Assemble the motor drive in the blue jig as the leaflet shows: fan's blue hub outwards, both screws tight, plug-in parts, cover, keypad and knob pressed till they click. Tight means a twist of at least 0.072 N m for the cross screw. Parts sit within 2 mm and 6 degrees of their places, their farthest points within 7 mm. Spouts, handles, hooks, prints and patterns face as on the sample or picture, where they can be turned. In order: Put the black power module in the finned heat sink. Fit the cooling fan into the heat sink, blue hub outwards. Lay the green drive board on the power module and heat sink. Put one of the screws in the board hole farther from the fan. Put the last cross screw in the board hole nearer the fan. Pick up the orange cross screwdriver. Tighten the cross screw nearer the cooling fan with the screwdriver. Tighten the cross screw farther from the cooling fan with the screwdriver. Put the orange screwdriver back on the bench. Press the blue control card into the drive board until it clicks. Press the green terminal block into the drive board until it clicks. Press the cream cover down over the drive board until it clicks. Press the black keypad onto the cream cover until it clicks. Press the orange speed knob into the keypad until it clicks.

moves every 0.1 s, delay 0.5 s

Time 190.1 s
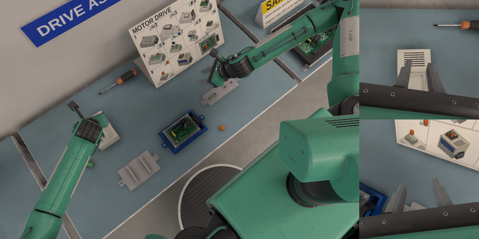C570 R524742387440577521533500594049e635656401 L414737332471583548587501550029e415672216

L493509470501481502500
L493510470501481502500
L494513469501481502500e502504494
L494516469501482501500e502504495
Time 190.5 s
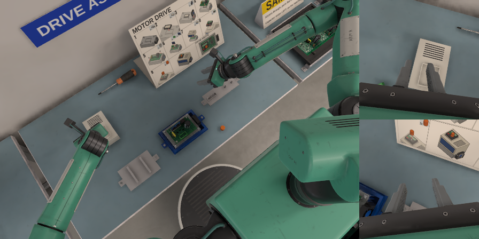C570 R524742387440577521533500594049e635656401 L410739318455580539566501575029e416674209

L494522472500483501500e502508497
L495526475500485502500e503512501
L497525483500490502500e502511503
R501500500 L499519491500495501500
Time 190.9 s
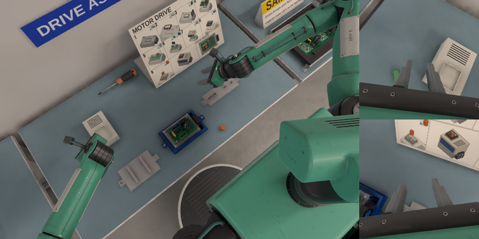C570 R524742387440577521533500594049e635656401 L408745305444578526543501590029e417676204

L501510497500498500500
hold
hold
hold
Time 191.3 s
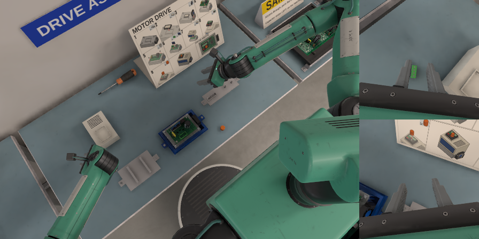C570 R524742387440577521533500594049e635656401 L405754296438577516526501597029e418679203

hold
hold
L501499501
hold
hold
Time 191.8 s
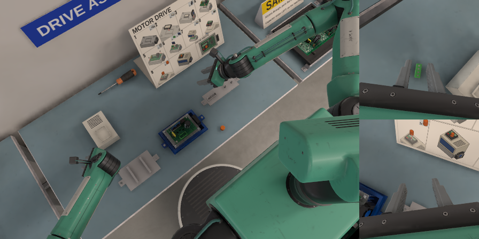C570 R524742387440577521533500594049e635656401 L406757295438577515524501597029e419681204

L500499500
hold
L501500500
L501505499
L501511499
L501514499
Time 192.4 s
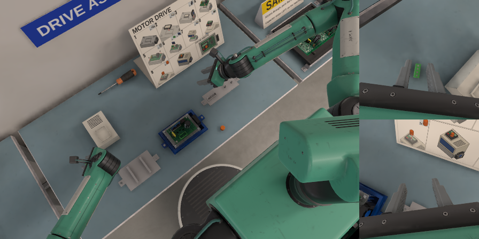C570 R524742387440577521533500594049e635656401 L405757296438577515524501597029e419681204

L501513499
L501507499
hold
hold
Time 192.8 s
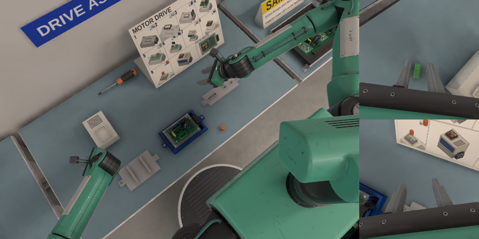C570 R524742387440577521533500594049e635656401 L405761296438577515524501597029e419682205

L501499499500500500471
hold
hold
hold
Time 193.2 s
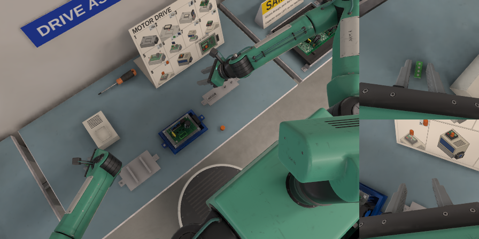C570 R524742387440577521533500594049e635656401 L405763296438577515525501597029e419684205

L501497500
L501490500
L502481500500501500500
L510472503500507500500
L520466507500513500500
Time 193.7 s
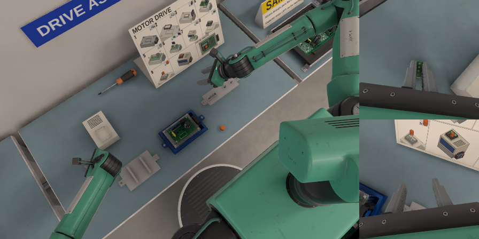C570 R524742387440577521533500594049e635656401 L406763296438577515525501597011e419684205

L526468509500517500500e498485493
L528474511500518500500e498487495
L528480510500518500500
L529483510500519500500
